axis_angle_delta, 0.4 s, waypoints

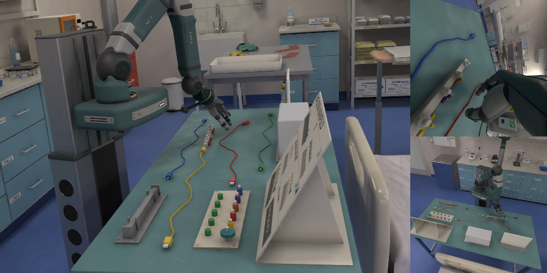R 253 408 35, 51 10 -85, -19 98 0, 23, tips 17 20 125, 16 73 125, 6 44 74. Base. Camera 1035 -1273 554, -45 85 -29, 89 44 -8

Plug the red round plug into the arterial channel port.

position: 1.4 11.3 -0.4; rotation: -0.03 -0.65 0.76 18.9; gripper: 2.2; thumb: -0.1 0.0 0.0; index: -0.1 0.0 0.0; middle: 0.0 0.0 0.0
base: 0.0 0.0 0.0
